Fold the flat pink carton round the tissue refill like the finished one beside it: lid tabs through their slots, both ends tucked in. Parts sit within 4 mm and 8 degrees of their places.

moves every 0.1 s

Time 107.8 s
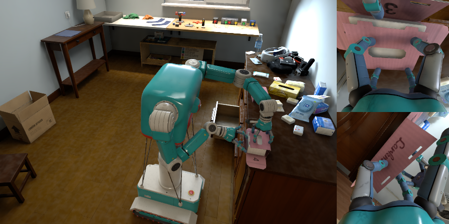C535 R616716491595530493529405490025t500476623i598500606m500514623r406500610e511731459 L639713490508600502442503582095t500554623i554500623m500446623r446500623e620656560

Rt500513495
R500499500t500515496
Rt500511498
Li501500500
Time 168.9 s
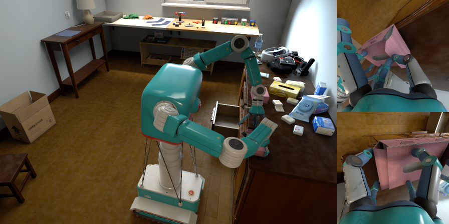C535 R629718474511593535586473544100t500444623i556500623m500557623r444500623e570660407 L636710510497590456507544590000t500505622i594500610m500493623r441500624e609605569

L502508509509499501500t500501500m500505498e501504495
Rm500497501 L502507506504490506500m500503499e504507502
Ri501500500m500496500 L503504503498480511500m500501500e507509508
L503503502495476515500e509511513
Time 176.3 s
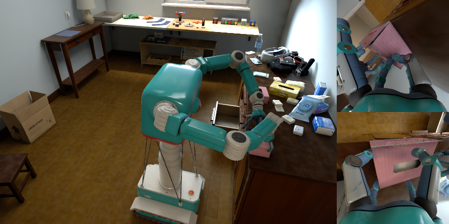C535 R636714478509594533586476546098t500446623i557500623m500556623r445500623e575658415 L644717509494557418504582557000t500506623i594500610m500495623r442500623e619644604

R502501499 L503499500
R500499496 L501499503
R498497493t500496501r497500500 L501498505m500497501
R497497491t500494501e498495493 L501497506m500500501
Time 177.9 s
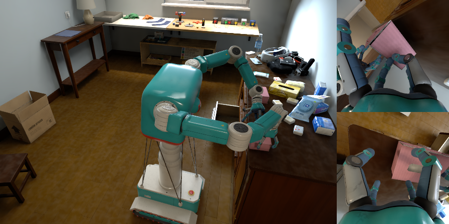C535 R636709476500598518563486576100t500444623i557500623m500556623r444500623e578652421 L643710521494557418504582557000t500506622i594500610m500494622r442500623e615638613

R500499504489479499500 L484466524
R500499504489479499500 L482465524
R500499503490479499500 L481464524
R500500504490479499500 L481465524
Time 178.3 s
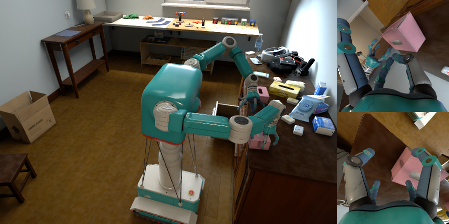C535 R636709477498600502536499593100t500444623i557500623m500556623r444500623e581649430 L636695531494557418504582557000t500506622i594500610m500494622r442500623e606626624

R500500503493485499500 L486475517
R500499501497494500500 L494489507
R500499499
hold
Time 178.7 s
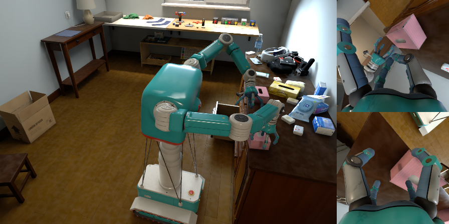C535 R637709477499600497526504596100t500444623i557500623m500556623r444500623e581649433 L633691534494557418504582557000t500506622i594500610m500494622r442500623e601622628

hold
hold
R499498500t500513500i504500501m500487500r496500501
Rt500523500i512500498m500481500r488500498
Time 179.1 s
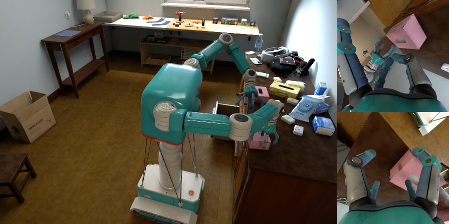C535 R637709477499600497527503596086t500451624i559500624m500550623r441500624e581649433 L633691534494557418504582557000t500506622i594500610m500494622r442500623e601622628

Ri518500495m500483500r482500495
Ri518500494m500487500r482500494
Ri516500494m500492500r484500494
Ri512500495r488500495
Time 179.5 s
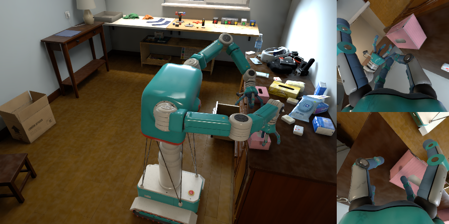C535 R637709477499600497527503596055t500466623i579500618m500535623r421500618e581649433 L633691534494557418504582557000t500506622i594500610m500494622r442500623e601622628

Ri510500496r491500496
Ri508500496r492500496
Ri507500496r493500497
Ri507500496r494500497
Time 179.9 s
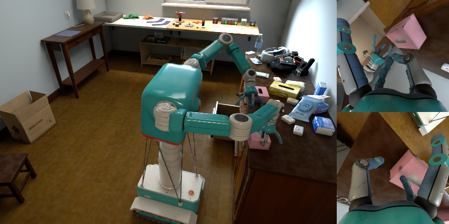C535 R637709477499600497527503596054t500466623i589500613m500533623r411500613e581649433 L633691534494557418504582557000t500506622i594500610m500494622r442500623e601622628

Ri506500496r495500497
Rr496500497
R500499502500499500500r498500498
R502501513500495500500r498500499
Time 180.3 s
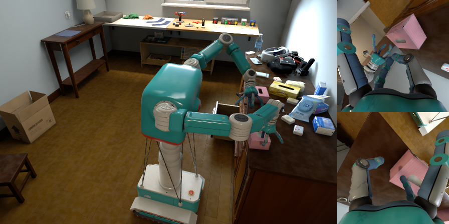C535 R637709478499600497525503597054t500466623i594500610m500533623r407500610e581649434 L633691534494557418504582557000t500506622i594500610m500494622r442500623e601622628

R504502524500491500500r499500500e504500525
R505504527500490500500r499500500
R504505522500492499500
R502508513500495499500r500500499 L499498500
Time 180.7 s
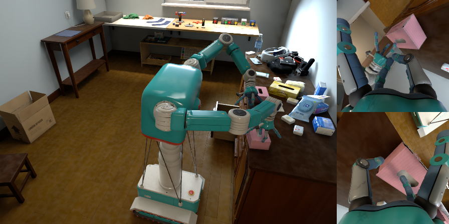C535 R639712488500600497513503599054t500466623i594500610m500533623r405500610e583650444 L633691534494557418504582557000t500506622i594500610m500494622r442500623e601623628

R501509505r499500499
R500510501r500500499
R499509500
R499506500r501500500
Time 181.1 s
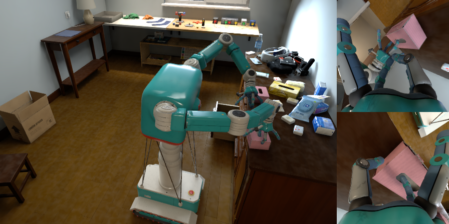C535 R639716488500600496512504599054t500466623i594500610m500533623r406500609e583653446 L633691534494557418504582557000t500506622i594500610m500494622r442500623e601622628

hold
Rr501500501
Rr501500501
hold
R499497500r500500501
R499496499
Rr499500499
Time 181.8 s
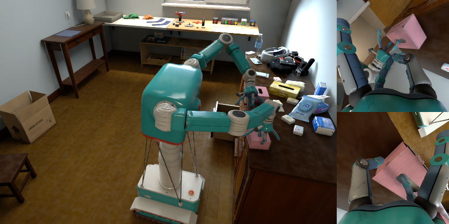C535 R639716488500600496512504599054t500466623i594500610m500533623r406500610e583653446 L633691534494557418504582557000t500506622i594500610m500494622r442500623e601622628

hold
hold
Rt500503501m500497501
hold
Rt500504501
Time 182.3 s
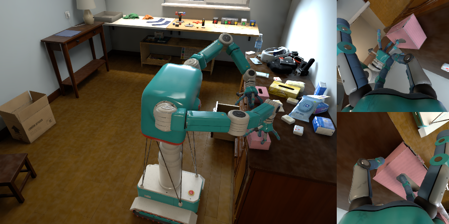C535 R639716488500600496512504599050t500469624i594500610m500532624r406500610e583653446 L633691534494557418504582557000t500506622i594500610m500494622r442500623e601622628

Rt500505500m500497500
Rt500506500m500497500
Rt500506499m500497500
Rt500506499m500497500
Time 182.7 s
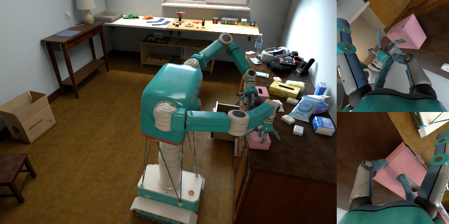C535 R639716488500600496512504599040t500475624i594500610m500528624r406500610e583653446 L633691534494557418504582557000t500506622i594500610m500494622r442500623e601622628

Rt500507499m500497500
Rm500496500
Rt500506499
Rt500506499
Rt500507498
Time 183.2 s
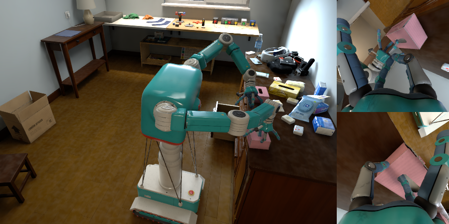C535 R639716488500600496512504599034t500481624i594500610m500528625r406500610e583653446 L633691534494557418504582557000t500506622i594500610m500494622r442500623e601622628

Rt500507498m500495499
Rt500507497
Rt500505497
Rt500503497
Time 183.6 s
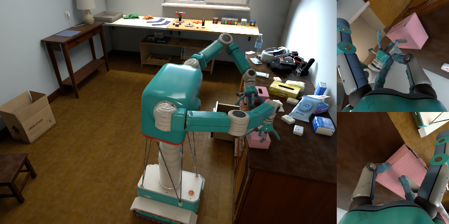C535 R639716488500600496512504599030t500485623i594500610m500528625r406500610e583653446 L633691534494557418504582557000t500506622i594500610m500494622r442500623e601622628

Rt500500498
Rt500497499
hold
Rt500505502m500493498
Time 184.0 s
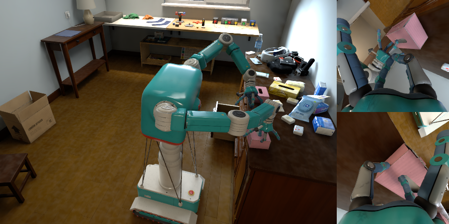C535 R639716488500600497512503599032t500481622i594500610m500526625r406500610e583653446 L633691534494557418504582557000t500506622i594500610m500494622r442500623e601622628

Rt500507502m500494500
Rt500507501
hold
Rm500493499
hold
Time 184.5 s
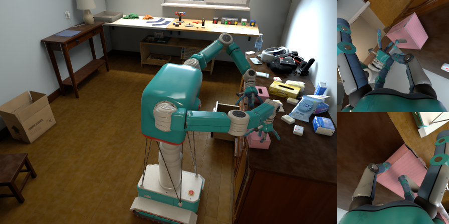C535 R639716488500600496512504599029t500484625i594500610m500526627r406500610e583653446 L633691534494557418504582557000t500506622i594500610m500494622r442500623e601622628

hold
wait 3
R500499500500501500500
R500499500500503500500
R501499500500507500500
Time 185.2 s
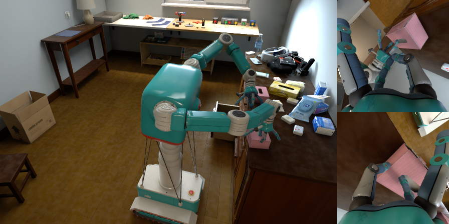C535 R640716488500600497515503599028t500484625i594500610m500526627r406500610e583653446 L633691534494557418504582557000t500506622i594500610m500494622r442500623e601622628

R502499499500509500500
R502499499500507500500
R501498500500504500500
R500498500
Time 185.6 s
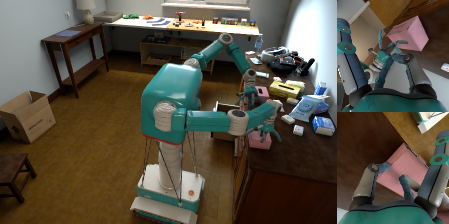C535 R640716488499600497524503597028t500484625i594500610m500526627r406500610e583653447 L633691534494557418504582557000t500506622i594500610m500494622r442500623e601622628

hold
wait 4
R499498499
hold
hold
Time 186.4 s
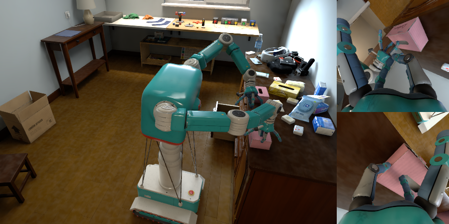C535 R640716487499600497524503597028t500484625i594500610m500526627r406500610e583653447 L633691534494557418504582557000t500506622i594500610m500494622r442500623e601622628

hold
Rt500493498m500509500
hold
Rt500493498
Rt500489499m500510500
